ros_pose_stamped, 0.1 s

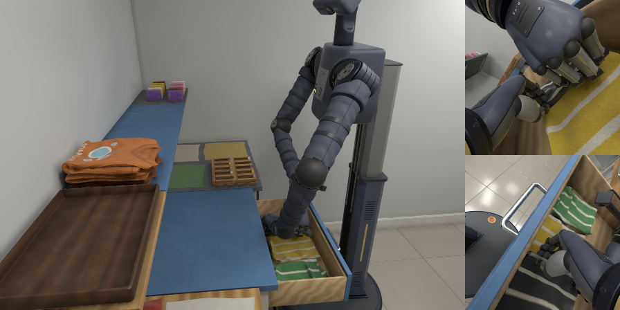R 186 116 702, 2 -35 -94, -3 94 -35, 6, tips 16 39 122, 21 59 124, 4 61 124, -13 60 122, -28 62 109. L 312 126 703, 24 -37 -90, 6 93 -36, 7, tips 16 -37 123, 21 -59 125, 4 -60 125, -13 -57 121, -28 -60 109. Base. Camera 468 1232 1556, 0 -91 -41, -100 1 -2
right_pose: {position: {x: 0.1865, y: 0.1161, z: 0.7024}, orientation: {x: -0.017, y: 0.984, z: -0.177, w: 0.006}}
right_gripper: {position: 0.0057}
right_thumb: {thumb_x: 0.0158, thumb_y: 0.0394, thumb_z: 0.1223}
right_index: {index_x: 0.0209, index_y: 0.0593, index_z: 0.1244}
right_middle: {middle_x: 0.0041, middle_y: 0.0609, middle_z: 0.1243}
right_ring: {ring_x: -0.0129, ring_y: 0.0604, ring_z: 0.1217}
right_little: {little_x: -0.0276, little_y: 0.0624, little_z: 0.1093}
left_pose: {position: {x: 0.3123, y: 0.1258, z: 0.7025}, orientation: {x: 0.005, y: 0.974, z: -0.188, w: 0.123}}
left_gripper: {position: 0.0072}
left_thumb: {thumb_x: 0.0156, thumb_y: -0.0373, thumb_z: 0.1234}
left_index: {index_x: 0.0210, index_y: -0.0590, index_z: 0.1251}
left_middle: {middle_x: 0.0039, middle_y: -0.0600, middle_z: 0.1250}
left_ring: {ring_x: -0.0128, ring_y: -0.0566, ring_z: 0.1214}
left_little: {little_x: -0.0279, little_y: -0.0602, little_z: 0.1095}
base: {forward: 0.0000, left: 0.0000, turn_left: 0.000}

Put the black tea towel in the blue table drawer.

right_pose: {position: {x: 0.1866, y: 0.1224, z: 0.7042}, orientation: {x: -0.017, y: 0.985, z: -0.172, w: 0.008}}
right_gripper: {position: 0.0241}
right_thumb: {thumb_x: 0.0149, thumb_y: 0.0271, thumb_z: 0.1242}
right_index: {index_x: 0.0208, index_y: 0.0659, index_z: 0.1248}
right_middle: {middle_x: 0.0041, middle_y: 0.0649, middle_z: 0.1252}
right_ring: {ring_x: -0.0129, ring_y: 0.0664, ring_z: 0.1217}
right_little: {little_x: -0.0284, little_y: 0.0671, little_z: 0.1093}
left_pose: {position: {x: 0.3115, y: 0.1322, z: 0.7054}, orientation: {x: 0.006, y: 0.975, z: -0.183, w: 0.124}}
left_gripper: {position: 0.0233}
left_thumb: {thumb_x: 0.0151, thumb_y: -0.0275, thumb_z: 0.1239}
left_index: {index_x: 0.0214, index_y: -0.0663, index_z: 0.1251}
left_middle: {middle_x: 0.0038, middle_y: -0.0647, middle_z: 0.1251}
left_ring: {ring_x: -0.0128, ring_y: -0.0657, ring_z: 0.1214}
left_little: {little_x: -0.0269, little_y: -0.0672, little_z: 0.1095}
